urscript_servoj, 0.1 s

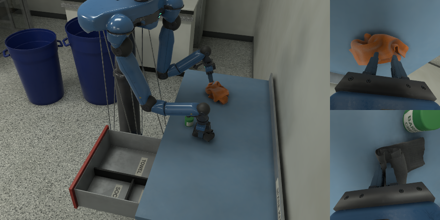R joints -20 17 87 10 -104 3, 500 -25 218, -5 16 -99, -32 93 16, 12. L joints 43 -13 139 0 -110 -3, 292 411 310, 19 17 -97, -63 78 1, 37. Torso joints 734. Base. Camera 1107 -1212 1458, -46 63 -63, 79 61 2
servoj([-0.3464, 0.2998, 1.5171, 0.1710, -1.8084, 0.0525]) # right
rq_move(223) # right
servoj([0.7425, -0.2354, 2.4249, 0.0027, -1.9276, -0.0597]) # left
rq_move(154) # left
set_torso([0.734])
set_base([0.000, 0.000, 0.0000])

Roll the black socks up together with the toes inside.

servoj([-0.4305, 0.3049, 1.5117, 0.0139, -1.8142, 0.0986]) # right
rq_move(239) # right
servoj([0.7398, -0.2321, 2.4238, 0.0016, -1.9306, -0.0577]) # left
set_base([0.000, 0.000, -0.0005])
